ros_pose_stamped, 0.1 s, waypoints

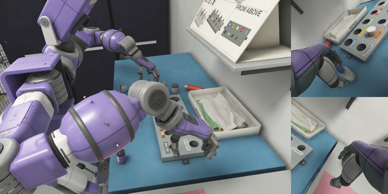R 460 -379 178, 0 0 -100, 100 4 0, 63, tips 15 8 124, 21 86 125, 4 85 125, -12 86 122. L 419 233 83, 0 0 -100, -93 38 0, 50, tips 15 -14 124, 24 -80 126, 6 -80 125, -10 -40 66. Base. Camera 326 -762 597, 6 85 -52, 99 -12 -8
right_pose: {position: {x: 0.4601, y: -0.3790, z: 0.1777}, orientation: {x: 0.693, y: 0.721, z: -0.002, w: 0.000}}
right_gripper: {position: 0.0625}
right_thumb: {thumb_x: 0.0153, thumb_y: 0.0080, thumb_z: 0.1242}
right_index: {index_x: 0.0209, index_y: 0.0856, index_z: 0.1251}
right_middle: {middle_x: 0.0042, middle_y: 0.0854, middle_z: 0.1251}
right_ring: {ring_x: -0.0125, ring_y: 0.0859, ring_z: 0.1217}
left_pose: {position: {x: 0.4188, y: 0.2334, z: 0.0833}, orientation: {x: 0.557, y: -0.831, z: -0.001, w: 0.001}}
left_gripper: {position: 0.0504}
left_thumb: {thumb_x: 0.0151, thumb_y: -0.0142, thumb_z: 0.1244}
left_index: {index_x: 0.0237, index_y: -0.0795, index_z: 0.1255}
left_middle: {middle_x: 0.0063, middle_y: -0.0798, middle_z: 0.1252}
left_ring: {ring_x: -0.0099, ring_y: -0.0403, ring_z: 0.0660}
base: {forward: 0.0000, left: 0.0000, turn_left: 0.000}

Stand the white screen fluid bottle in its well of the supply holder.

right_pose: {position: {x: 0.4605, y: -0.3785, z: 0.1775}, orientation: {x: 0.693, y: 0.721, z: -0.002, w: 0.000}}
right_gripper: {position: 0.0617}
right_thumb: {thumb_x: 0.0154, thumb_y: 0.0080, thumb_z: 0.1242}
right_index: {index_x: 0.0209, index_y: 0.0857, index_z: 0.1251}
right_middle: {middle_x: 0.0042, middle_y: 0.0855, middle_z: 0.1251}
right_ring: {ring_x: -0.0125, ring_y: 0.0864, ring_z: 0.1217}
left_pose: {position: {x: 0.4204, y: 0.2329, z: 0.0835}, orientation: {x: 0.558, y: -0.830, z: -0.002, w: 0.002}}
left_gripper: {position: 0.0415}
left_thumb: {thumb_x: 0.0151, thumb_y: -0.0195, thumb_z: 0.1244}
left_index: {index_x: 0.0237, index_y: -0.0749, index_z: 0.1255}
left_middle: {middle_x: 0.0063, middle_y: -0.0752, middle_z: 0.1252}
left_ring: {ring_x: -0.0099, ring_y: -0.0403, ring_z: 0.0655}
base: {forward: 0.0001, left: -0.0002, turn_left: 0.000}
